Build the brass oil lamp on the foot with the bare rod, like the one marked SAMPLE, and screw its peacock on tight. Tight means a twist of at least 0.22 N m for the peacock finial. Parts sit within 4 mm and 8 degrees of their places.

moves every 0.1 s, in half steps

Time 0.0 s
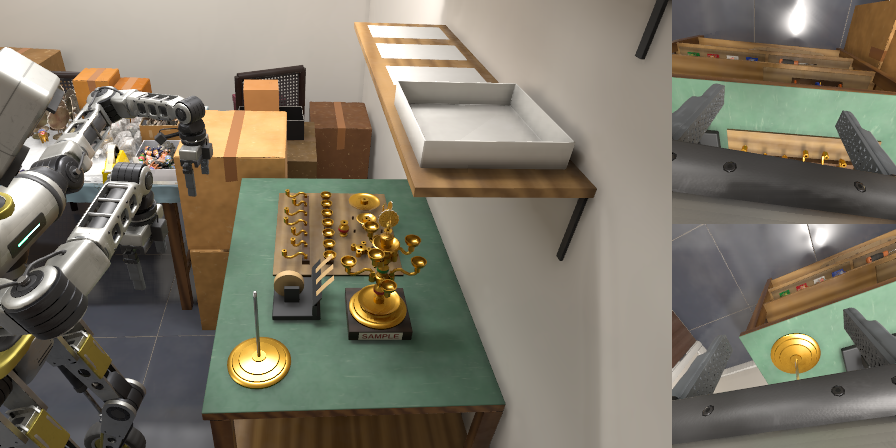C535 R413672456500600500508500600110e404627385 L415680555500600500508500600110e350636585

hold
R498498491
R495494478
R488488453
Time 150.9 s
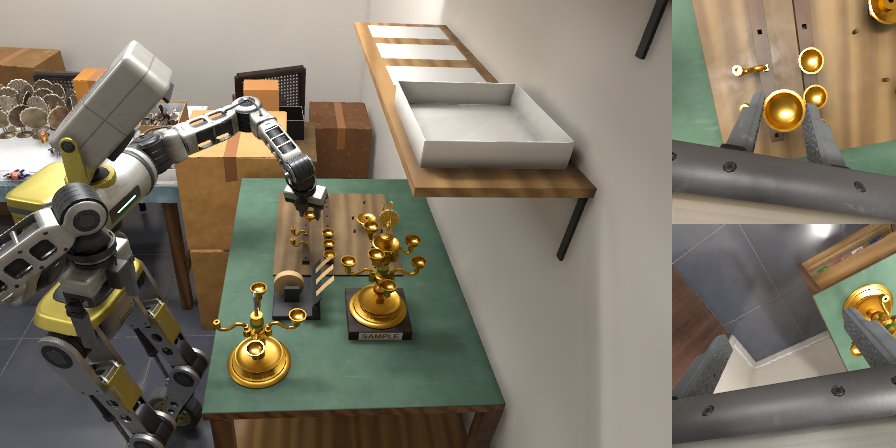C535 R417651401500600500521500598110e363630366 L493701552513592537594500466037e446642592

L460472412500538502500e517476472
L458476412500538500500
L458476412502540500500
L458478412502540500500
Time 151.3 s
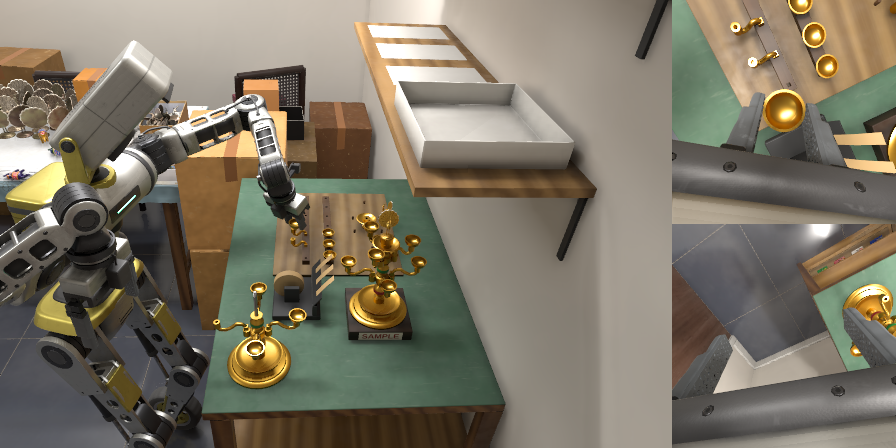C535 R417651401500600500521500598110e363630366 L484696533523592533580501440037e451638585

L458480410500538500500
L458482410500538500500
L458482410500538500500e522476439
L458482410500540500500e519474436
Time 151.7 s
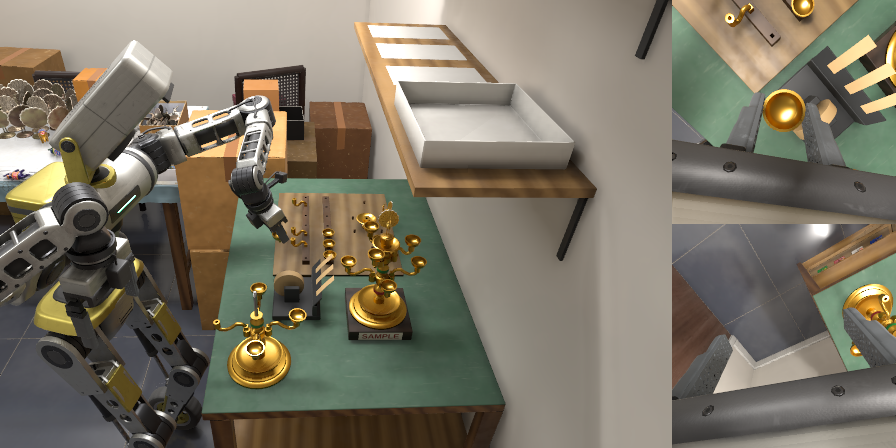C535 R417651401500600500521500598110e363630366 L474692513532592525560501420037e456633573

L458484410500540500500
L458486410500538500500
L458488412500538500500
L458488410500540500500
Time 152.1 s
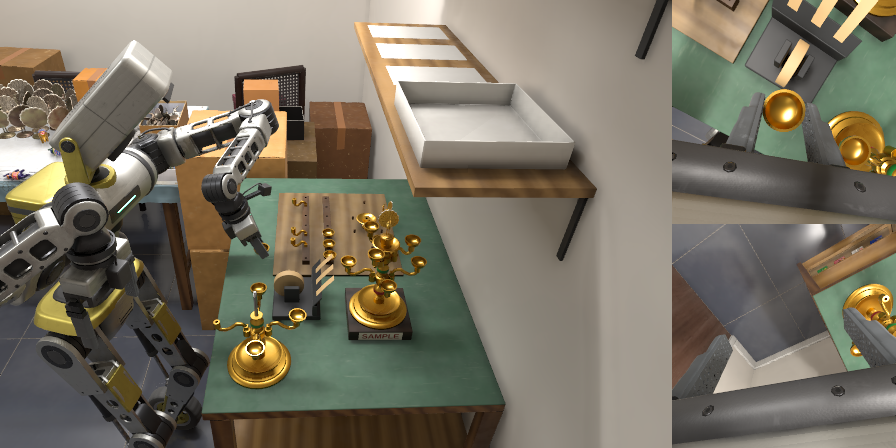C535 R417651401500600500521500598110e363630366 L465689494538591515534502406037e459630557

L456490410500540498500
L456492410500538498500
L459492408500538500500
L458494410500540500500e492492428
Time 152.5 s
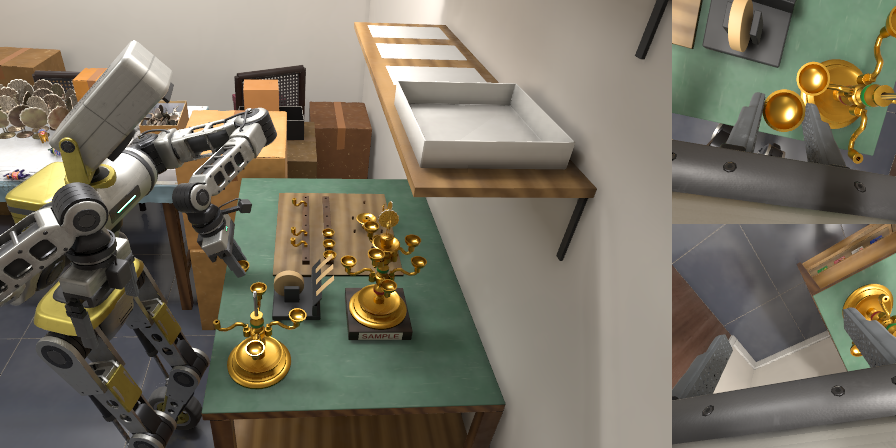C535 R417651401500600500521500598110e363630366 L457687476541591506509502400037e460628540

L456496410498540498500e488492429
L455498403498538498500e483496422
L454502399500534500500
L455508403500524500500
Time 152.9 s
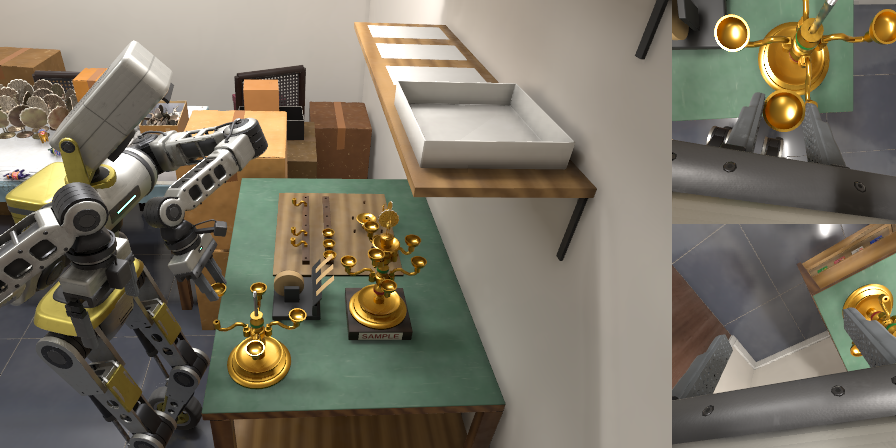C535 R417651401500600500521500598110e364630366 L447687456542591494481503402037e456628523

L460516414498516500500
L473524445498508500500
L488526476
L497518493
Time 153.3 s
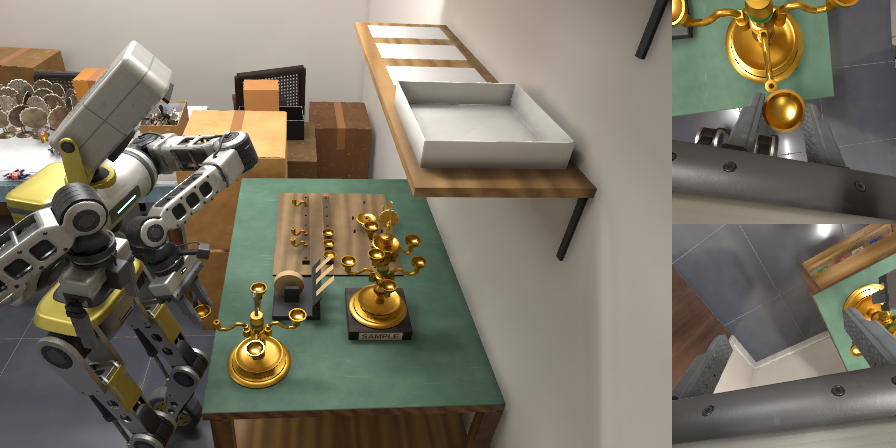C535 R417651401500600500521500598110e363630366 L441691443542590491474502403037e452631511

hold
hold
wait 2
L506500503
L510500504
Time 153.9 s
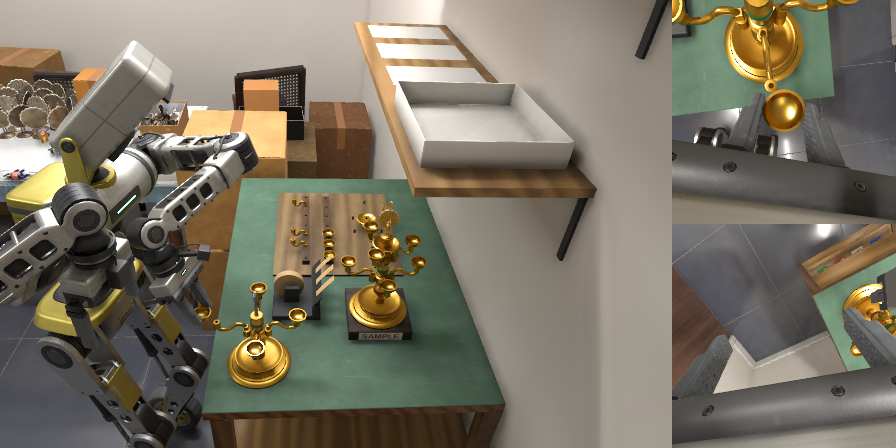C535 R417651401500600500521500598110e363630366 L441692443541591491474502403037e452631511

L512502504
L512502504
L511502506
L509502506
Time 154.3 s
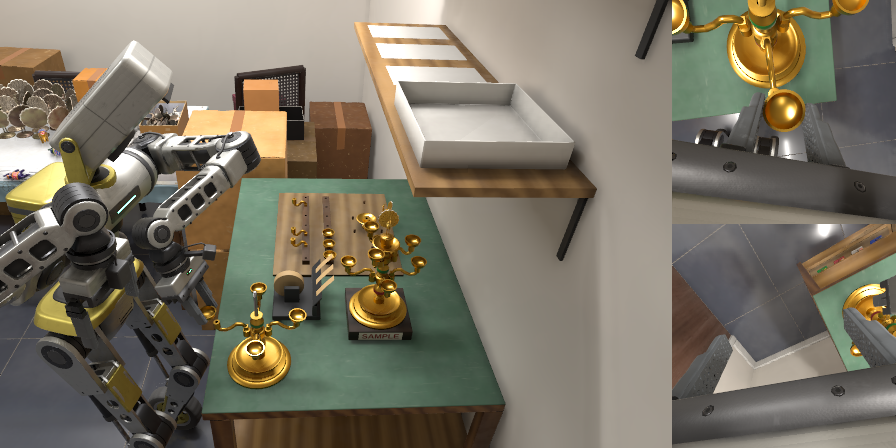C535 R417651401500600500521500598110e363630366 L443693444541591491474502403037e453631513

L510502504
L510502504
L510502504
L509504506
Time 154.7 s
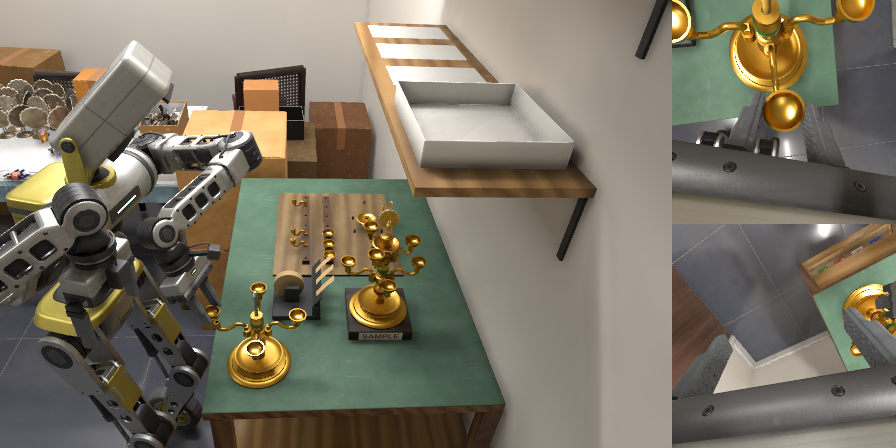C535 R417651401500600500521500598110e363630366 L445693445541591491474502403037e454632514

L510506504
L506508503
L504510501
L502512500
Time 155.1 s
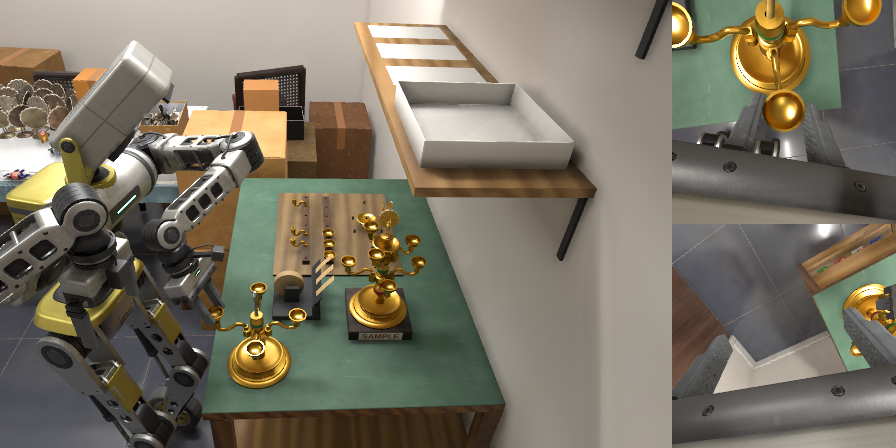C535 R417651401500600500521500598110e363630366 L447695446541591491474502403037e454633515

L500512500
L502512500
L500510500
L500508500
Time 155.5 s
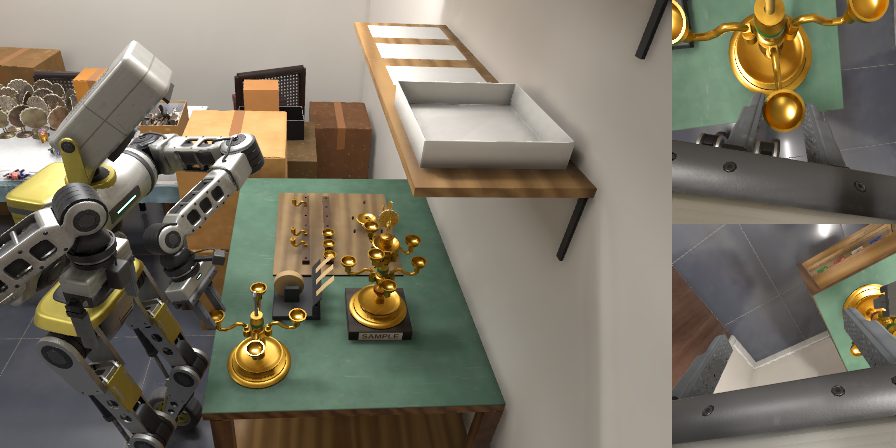C535 R417651401500600500521500598110e363630366 L447697446541591491474502403037e455634515

hold
hold
hold
L500500500500500500513
hold
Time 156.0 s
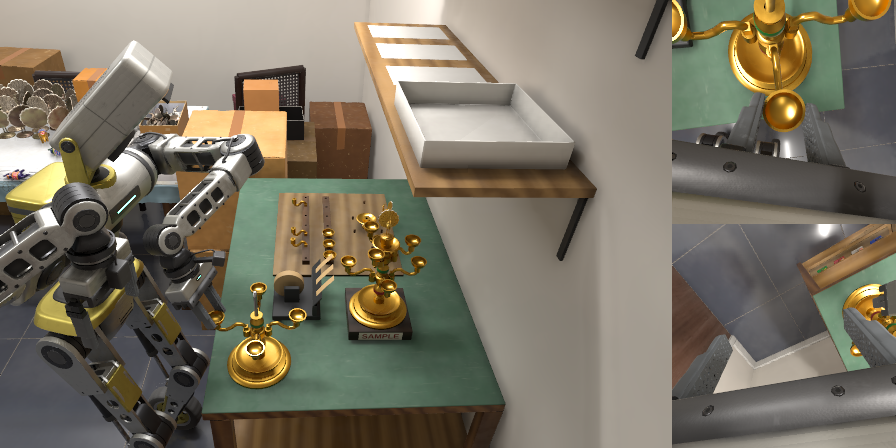C535 R417651401500600500521500598110e363630366 L447698446541591491474502403037e455634515

hold
hold
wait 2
L496488501
L493474507
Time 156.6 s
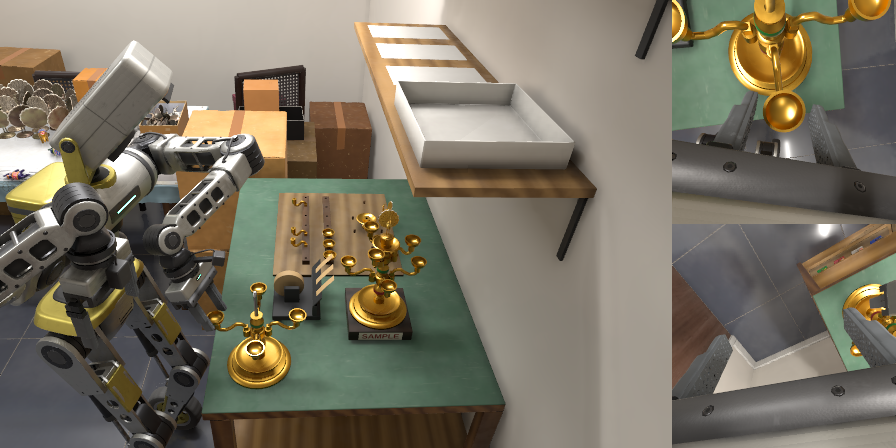C535 R417651401500600500521500598110e363630366 L447698446541591491474502403050e454634515

L507462530
L530458554500502500525
L551464573500502498500
L563472582498502498500
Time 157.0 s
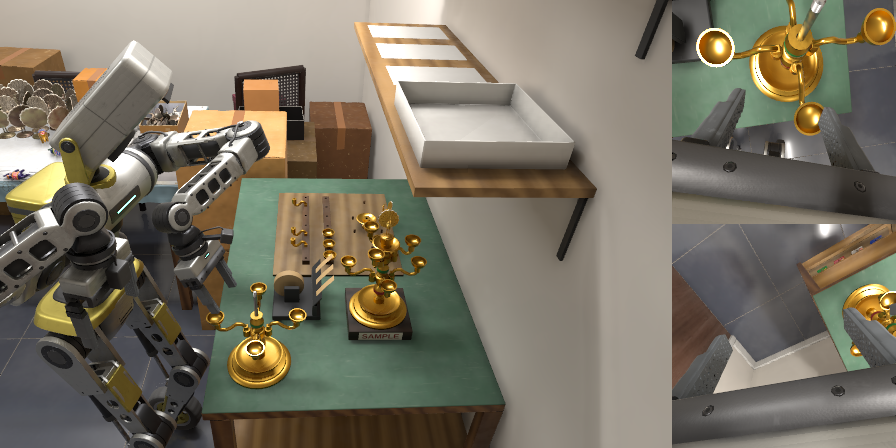C535 R417651401500600500521500598110e363630366 L452689456542590490473502404075e457629527

L571480583499504496500
L573484583499504496500
L573488583499504496500
L574490581499504496500
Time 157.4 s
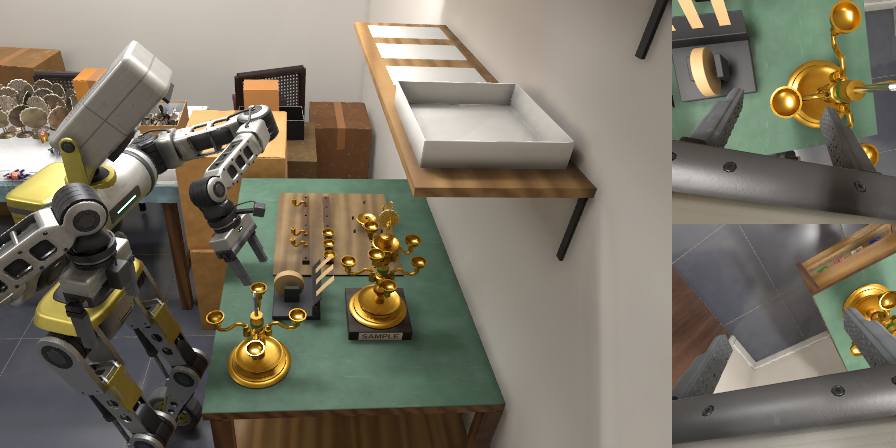C535 R417651401500600500521500598110e363630366 L466686472544589488471501404075e460630551

L574494581499504496500e485508599
L576496580499504494500
L578498580499504494500
L578500580499502496500
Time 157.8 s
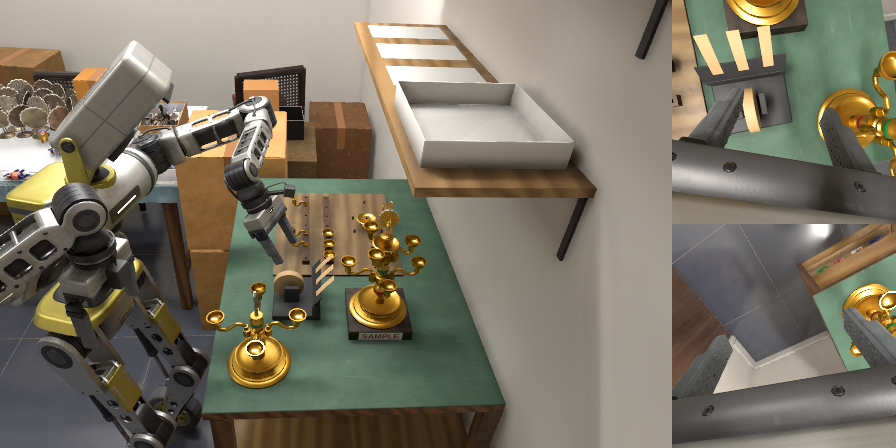C535 R417651401500600500521500598110e363630366 L484684491547587485467501406075e456633571

L578502580499502496500
L576504580499504496500
L578506578497504495500
L578510576497504493500e472518548
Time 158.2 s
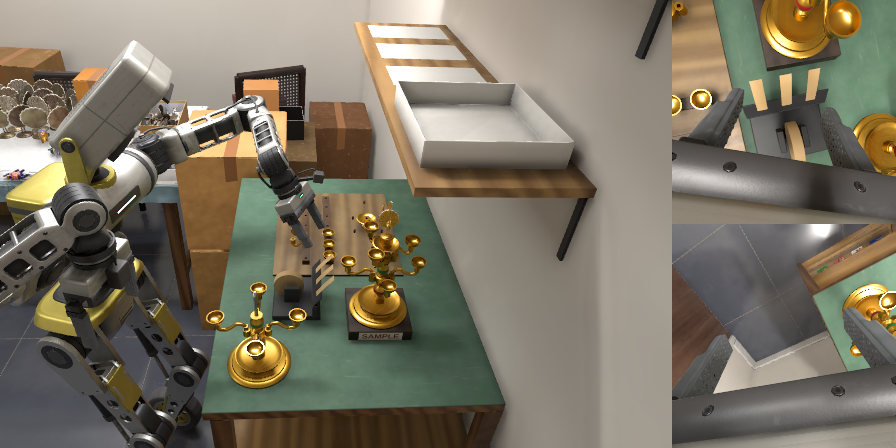C535 R417651401500600500521500598110e363630366 L499685506549586483465501406075e450639586

L578512576499504494500
L578514576499504494500
L579520574497504495500
L579524572497504495500
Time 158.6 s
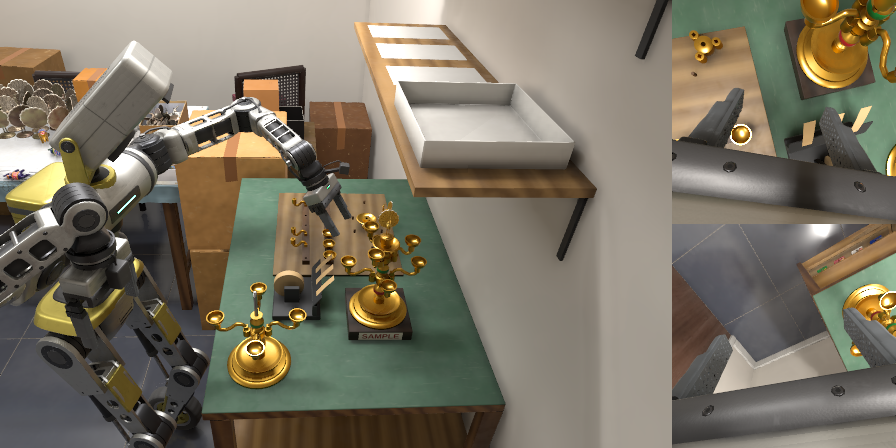C535 R417651401500600500521500598110e363630366 L516688523551583480462501407075e446643593

L581526570499504496500
L580532568499504496500
L578542564497504493500
L578550558497504493500
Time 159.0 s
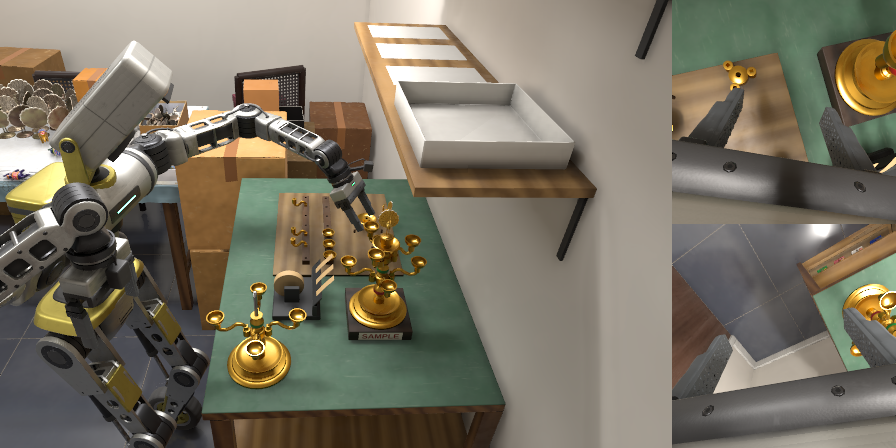C535 R417651401500600500521500598110e363630366 L533694538553582477460500408075e446648593

L575558551499504496500
L570568542499504496500
L558578526
L547580512500502498500
